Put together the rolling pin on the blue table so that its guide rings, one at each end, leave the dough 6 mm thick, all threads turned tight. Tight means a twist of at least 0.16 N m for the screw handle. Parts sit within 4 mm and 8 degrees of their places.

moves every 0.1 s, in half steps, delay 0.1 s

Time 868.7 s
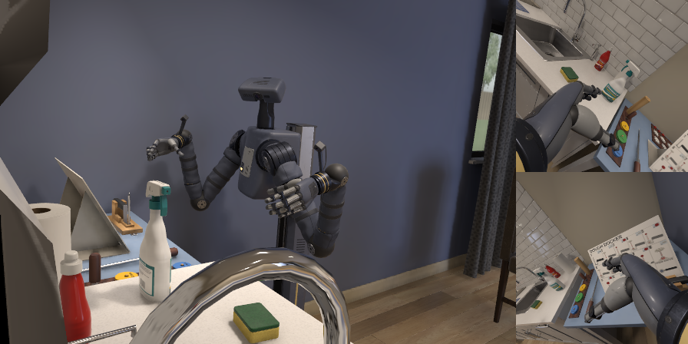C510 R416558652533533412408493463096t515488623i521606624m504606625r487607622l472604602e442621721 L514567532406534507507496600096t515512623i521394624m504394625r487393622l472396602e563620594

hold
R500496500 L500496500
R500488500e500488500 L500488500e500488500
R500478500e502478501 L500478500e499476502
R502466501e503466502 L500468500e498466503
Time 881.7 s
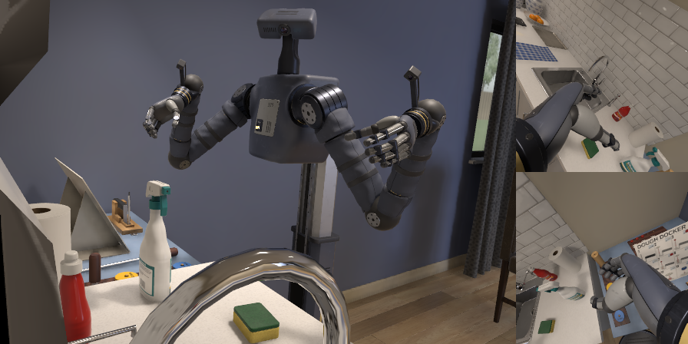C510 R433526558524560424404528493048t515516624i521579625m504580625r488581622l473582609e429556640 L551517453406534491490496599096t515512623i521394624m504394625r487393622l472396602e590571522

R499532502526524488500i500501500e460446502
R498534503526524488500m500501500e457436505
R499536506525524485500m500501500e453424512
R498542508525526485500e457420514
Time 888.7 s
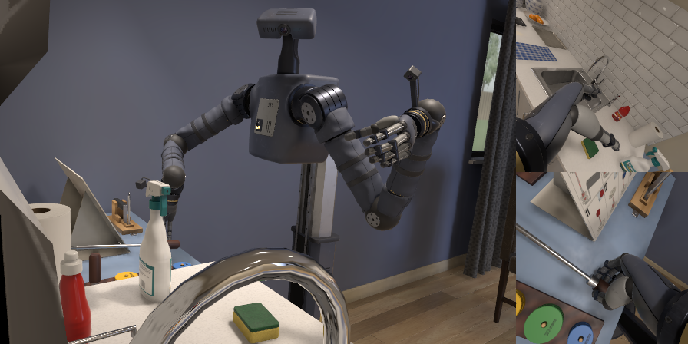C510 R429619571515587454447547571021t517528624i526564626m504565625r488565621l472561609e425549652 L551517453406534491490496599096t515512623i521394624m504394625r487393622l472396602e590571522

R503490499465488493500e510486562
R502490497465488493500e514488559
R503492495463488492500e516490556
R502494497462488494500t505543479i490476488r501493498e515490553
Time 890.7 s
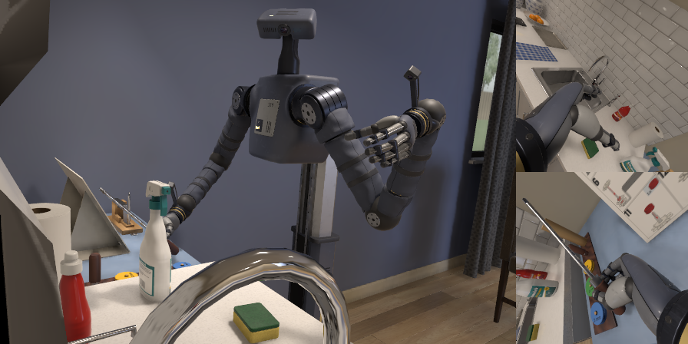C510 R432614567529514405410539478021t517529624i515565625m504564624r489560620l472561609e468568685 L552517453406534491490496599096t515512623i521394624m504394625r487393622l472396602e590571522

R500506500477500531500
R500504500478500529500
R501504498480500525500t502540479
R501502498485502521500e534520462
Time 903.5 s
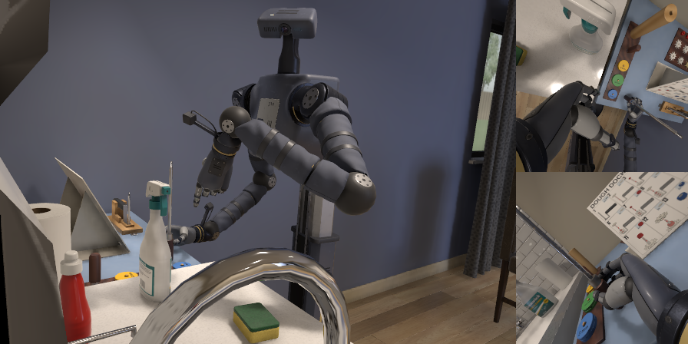C510 R437617571495503400401484504022t515528624i521565626m506566626r489563621l472561609e513580662 L467559519477545586520415550072t515512623i516395624m507456574r490460566l479461560e556548473

L445578518492482482500e439522513
L442586524488484481500e435520515
L443592529483484481500e429518518
L447592531478486482500e425514521
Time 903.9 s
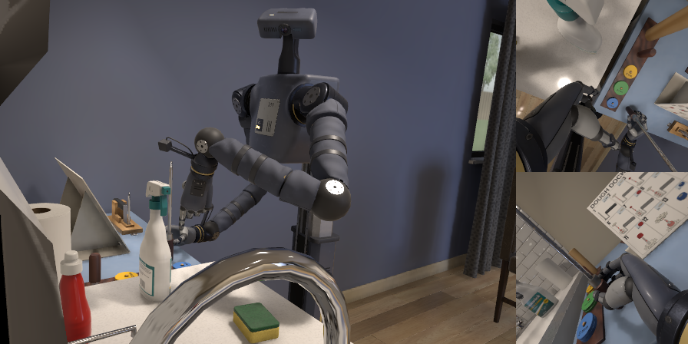C510 R437617571495503400401484504022t515528624i521565626m506566626r489563621l472561609e513580662 L455577523474554580502417556072t515512623i516395624m507456574r490460566l479461560e544553476

L451590531472488484500e422510521
L454586531468488488500e421504523
L456582527463490492500e420498525
L457576521460494497500e421494528
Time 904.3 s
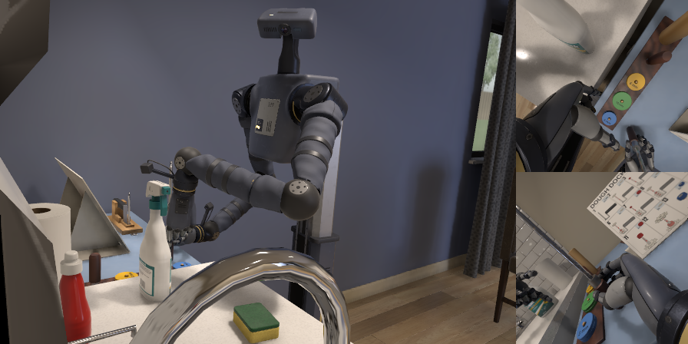C510 R437617571495503400401484504022t515528624i521565626m506566626r489563621l472561609e513580662 L444599529474574562487434574072t515512623i516394624m507456574r490460566l479461560e523555481

L459566515458496501500e425490528
L458554508455498506500e427486529
L458542501454500510500e433484527
L459532494457502514500e440482527
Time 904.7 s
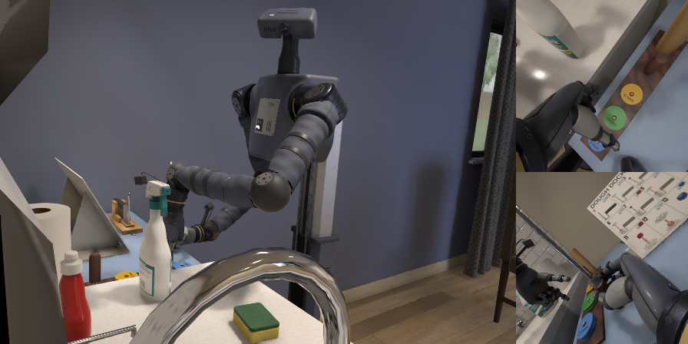C510 R437617571495503400401484504022t515528624i521565626m506566626r489563621l472561609e513580662 L436611531472588539487457589072t515512623i516395624m507456574r490460566l479461560e511553486

L461522491460504516500e445480526
L459512490462504517500e452480525
R500510500 L462504489466506517500e459482522
L467500490472506516500e466482517
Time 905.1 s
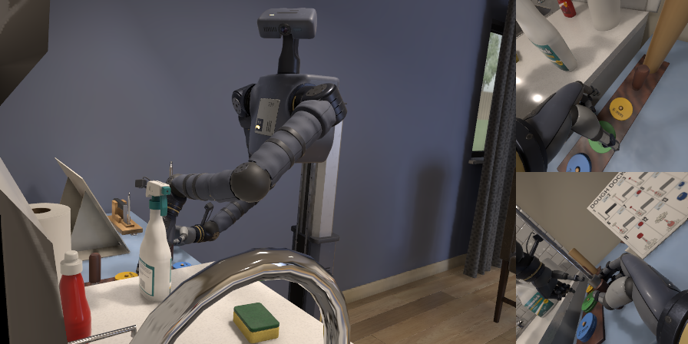C510 R437617571495503400401484504022t515528624i521565626m506566626r489563621l472561609e513580662 L426615527460591511494486599072t515512623i516395624m507456574r490460566l479461560e497548493

L471498490477506515500e473486514
L476496493483504513500e478488513
L484496495488504509500
L490498497493502503500
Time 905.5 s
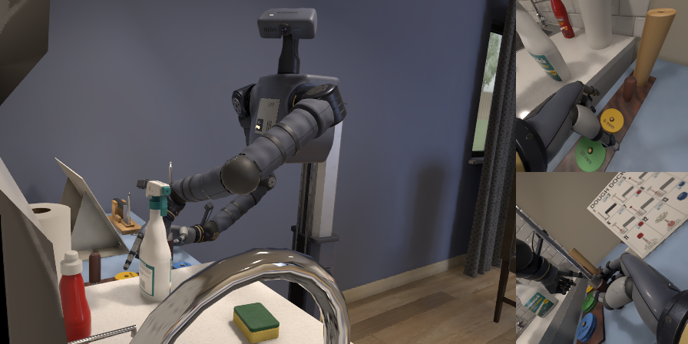C510 R437617571495503400401484504022t515528624i521565626m506566626r489563621l472561609e513580662 L421614525453588501498498600072t515512623i516395624m507456574r490460566l479461560e493546495

L497500498
hold
hold
hold
L493520500t500495501i500505501e503516511
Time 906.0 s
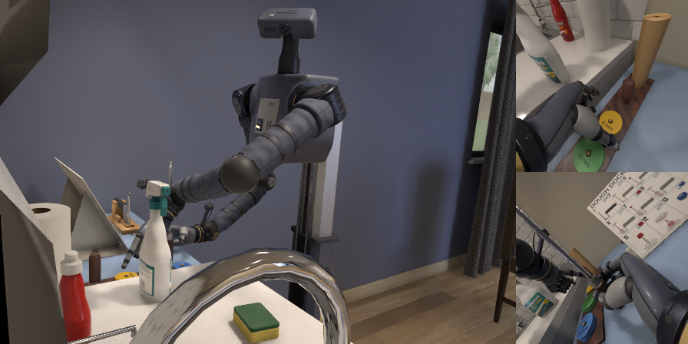C510 R437617571495503400401484504022t515528624i521565626m506566626r489563621l472561609e513580662 L420614525452588499499500600072t515512623i516395624m507456574r490460566l479461560e493546495

L486540501t500488501i500511501e510534522
L486548501t500492501i500508501e516542528
L490544501t500494500i500506500e517540526
L496538500t500497501i500504501e516532521
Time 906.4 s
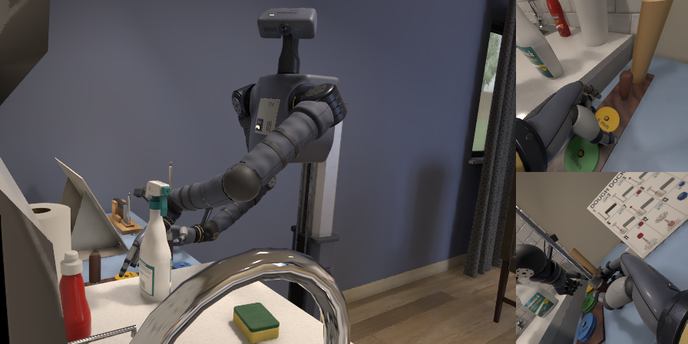C510 R437617571495503400401484504022t515528624i521565626m506566626r489563621l472561609e513580662 L418621525452588499499500600057t515503624i516404625m507456574r490460566l479461560e494551499

L497528501t500492501i500510501m500500498r500500499l500500498e511524516
L498520499t500498500i500501500m499500500r501500500l500500499e510518511
R501512503 L500514500r500500501e509514508
L500508500m500500501r500500501l500500501
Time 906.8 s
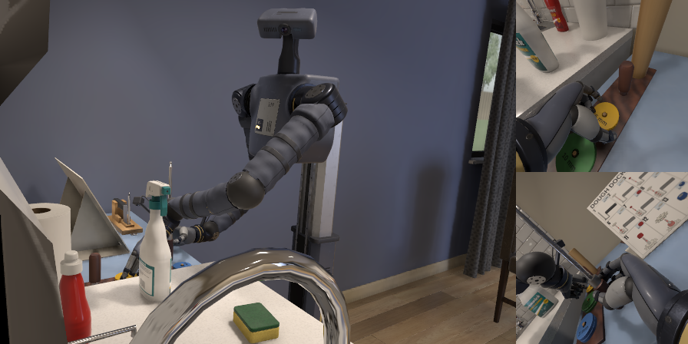C510 R437617571495503400401484504022t515528624i521565626m506566626r489563621l472561609e513580662 L418627525452588499499500600049t515498625i516410626m506456574r490460566l479461559e497557503

hold
hold
Rt500530488m500493498 Lt500496500i500505500
Lt500495500
Li500506500
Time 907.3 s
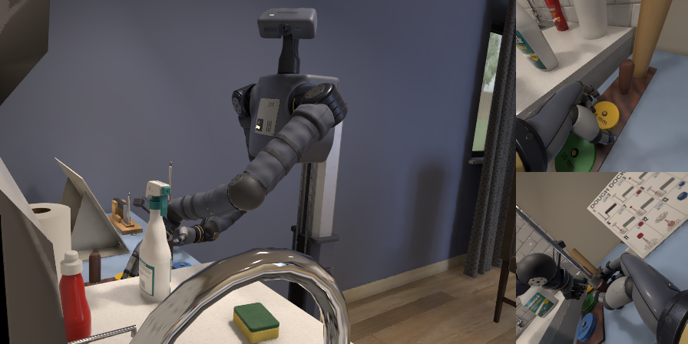C510 R437617571495503400401484504022t515528624i521565626m506566626r489563621l472561609e513580662 L418628526452588499499500600050t515498624i516410625m506456574r490460566l479461560e498558504

R502510501 Lt500496500i500506500
Lt500496500i500505500
Lt500496500i500505500
Lt500496500i500505500
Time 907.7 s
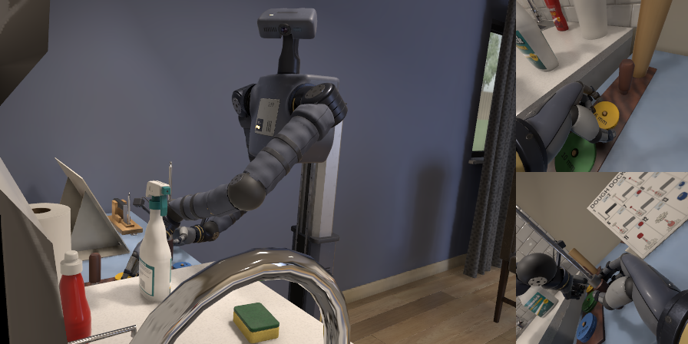C510 R437617571495503400401484504022t515528624i521565626m506566626r489563622l472561609e513580662 L418628525452588499499500600041t515492624i516417625m506456574r490460566l479461560e498558504

Lt500496500i500505500
Lt500497500r500500499
Lt500490499i500510499m500500498r500500497l500499498
Lt501484499i501516498m500500497l501500497
Lt501483499i501517498m500500497r500500497l501499497
Lt501481498i502519497m500500497r500500497l501499497
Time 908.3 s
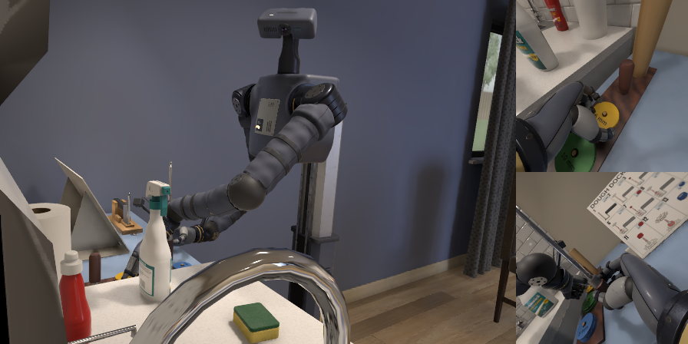C510 R437617571495503400401484504022t515528624i521565626m506566626r489563622l472561609e513580662 L418628525452588499499500600037t515490624i515420625m506456572r490460564l479461558e497558504

Lm500500497r500500497
Lm500500497r500500497l500500498
Lm500500497r500500497l500500498
hold
L498498499m500500497r500499497l500499498
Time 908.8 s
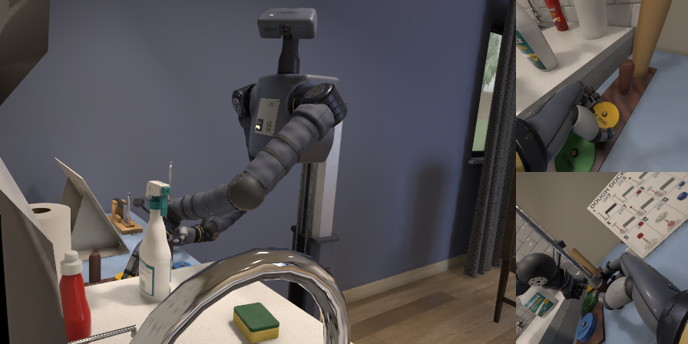C510 R437617571495503400401484504022t515528624i521565626m506566626r489563622l472561609e513580662 L418628525452588499499500600037t515490624i516420625m506456567r490460559l479460554e497558504

L498484499
L498466499m500500497l500499498
L500444500
L501424503500502500500m500499498r499499499l500499499
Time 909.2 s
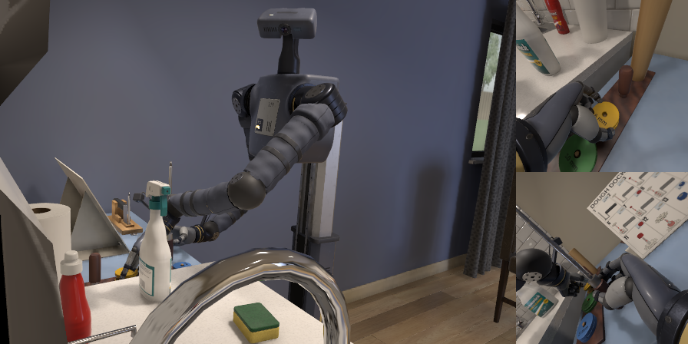C510 R437617571495503400401484504022t515528624i521565626m506566626r489563622l472561609e513580662 L418621525452588499499500600037t515490624i516420625m506456564r490459557l478459552e498556501

L503406507499508502500e495464462
L505396512499516502500e492456458
L509394520497524501500t502481498r500498499e497454459
L511394525497528501500e497454461
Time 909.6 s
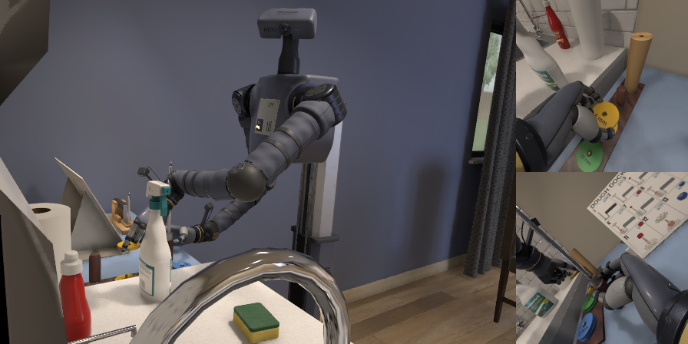C510 R437617571495503400401484504022t515528624i521565626m506566626r489563622l472561609e513580662 L419602528451587503507501600038t515490624i516420625m506455563r490458556l478458551e497550495

L511394528497530501500e496452463
L513394529497532501500e496452467
L513394529497534501500e497448470
L512396530496534502500e495446474
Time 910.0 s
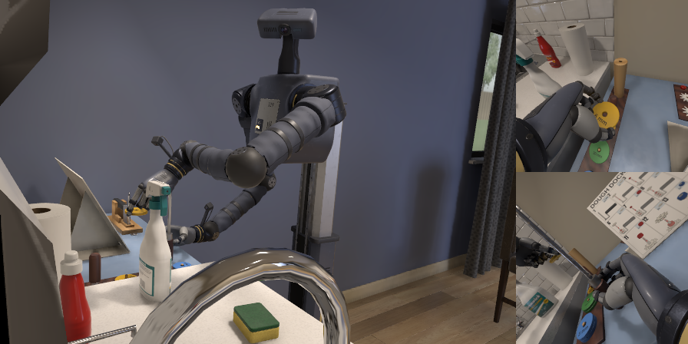C510 R437617571495503400401484504022t515528624i521565626m506566626r489563622l472561609e513580662 L422579534452587512529503596038t515490624i516420625m506455563r490457556l478458551e496540487

L513398533496534502500e493446477
L518404541497536501500e491450483
L522414550497536501500e490456489
L524426558496536502500e486462496
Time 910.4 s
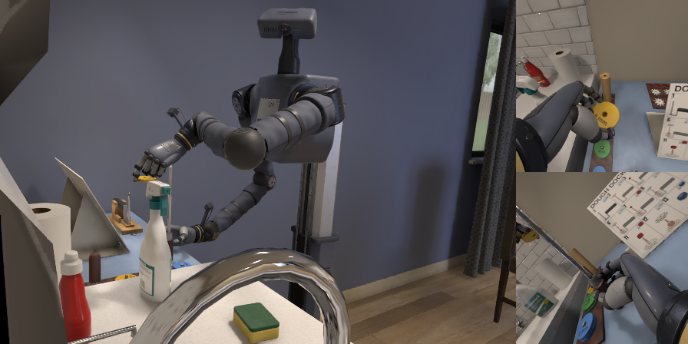C510 R437617571495503400401484504022t515528624i521565626m506566626r489563622l472561609e513580662 L426558542455587521553506585038t515490624i516420625m506455563r490457556l478458551e495529482

L529440568496538502500e481466505
L532456575497536501500
L533480573498526499500
L528500566500514500500
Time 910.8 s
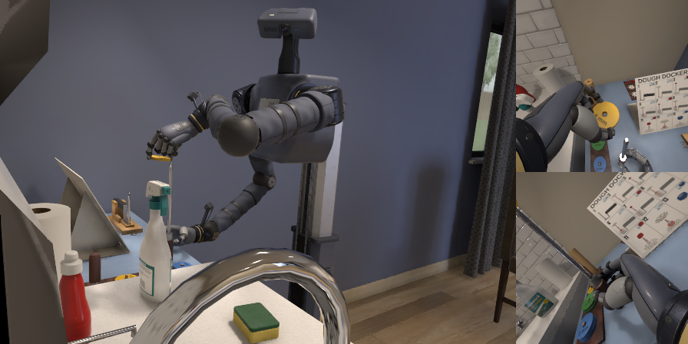C510 R437617571495503400401484504022t515528624i521565626m506566626r489563622l472561609e513580662 L433546557461587530573509568038t515490624i516420625m506455563r490457556l478458551e491522483

L522508553500508500500
L514508539500506500500
L511506525500504500500
L509504517
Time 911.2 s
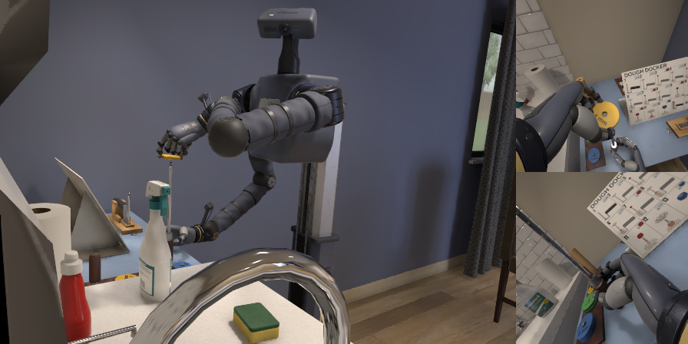C510 R437617571495503400401484504022t515528624i521565626m506566626r489563622l472561609e513580662 L437547568463587532577510563038t515490624i516420625m506455563r490457556l478458551e485523490

L504504509500502500500e494496506
hold
hold
hold
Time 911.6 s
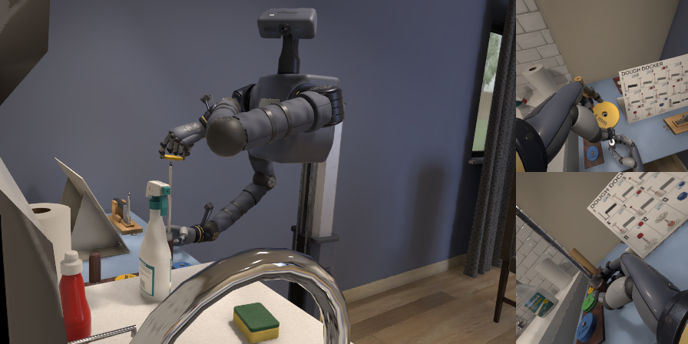C510 R437617571495503400401484504022t515528624i521565626m506566626r489563622l472561609e513580662 L438548570463587532577510563038t515490624i516420625m506455563r490457556l478458551e484523491

L497500498
L493502496
L490506497
L492506498
L495508497
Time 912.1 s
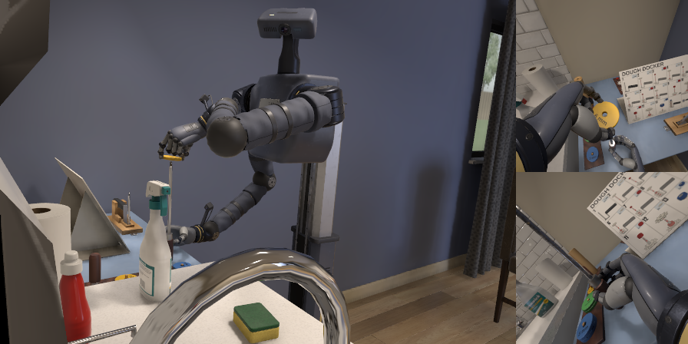C510 R437617571495503400401484504022t515528624i521565626m506566626r489563622l472561609e513580662 L437548569463587532577510563038t515490624i516420625m506455563r490457556l478458551e484524491

L498510499
L500512500
L502512501
L502512501
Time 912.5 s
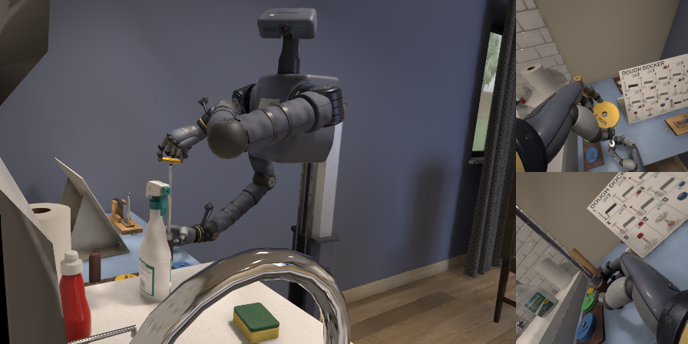C510 R437617571495503400401484504022t515528624i521565626m506566626r489563622l472561609e513580662 L437550569463587532577510563038t515490624i516420625m506455563r490457556l478458551e485525491

L502510501499500502500
L501510503
L501510503
L498512499
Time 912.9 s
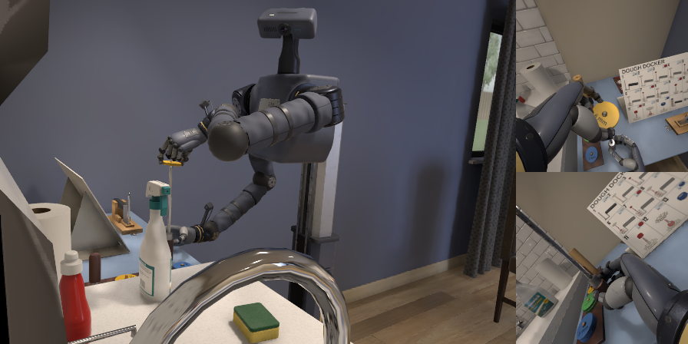C510 R437617571495503400401484504022t515528624i521565626m506566626r489563622l472561609e513580662 L438552569462587532577511563038t515490624i516420625m506455563r490457556l478458551e485526491

L497512498502500497500
L495510497505500491500
L493510496510500487500
L494510494510500487500e510498487
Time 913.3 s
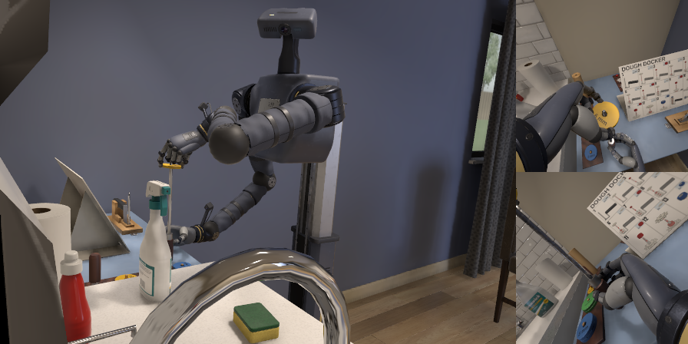C510 R437617571495503400401484504022t515528624i521565626m506566626r489563622l472561609e513580662 L437555569465587533578507563038t515490624i516420625m506455563r490457556l478458551e486528491

L495504497507500492500e504496493
hold
hold
hold
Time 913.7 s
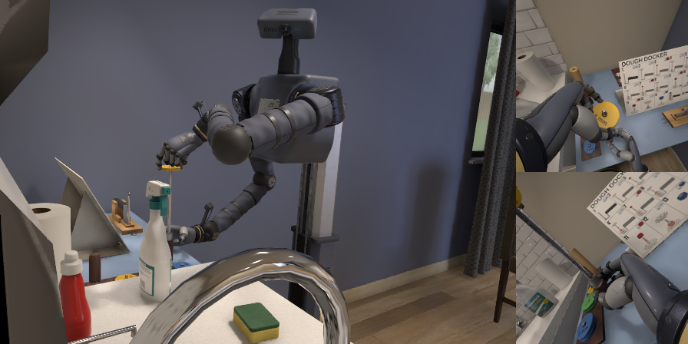C510 R437617571495503400401484504022t515528624i521565626m506566626r489563622l472561609e513580662 L437556569470588538578500563038t515490624i516420625m506455563r490457556l478458551e487528489

L500522500498500499500
L501546498
L501568498
L498584499e521538501
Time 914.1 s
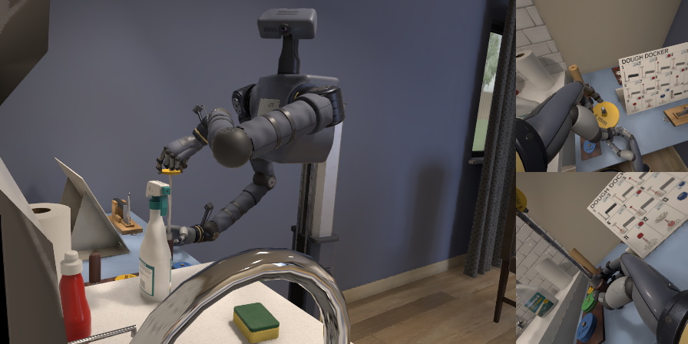C510 R437617571495503400401484504022t515528624i521565626m506566626r489563622l472561609e513580662 L437560569470588537578500563038t515490624i516420625m506455563r490457556l478458551e488530489

L500596500e522540502
L500602500e524544503
L501604498e526546506
L499600497e525544508
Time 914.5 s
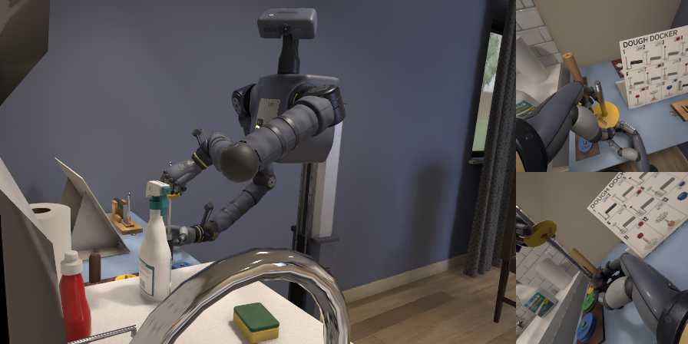C510 R437617571495503400401484504022t515528624i521565626m506566626r489563622l472561609e513580662 L437580569470588537578500563038t515490624i516420625m506455563r490457556l478458551e493539490

L499590497e520536510
L500576500e515530509
L500556500
L500542500
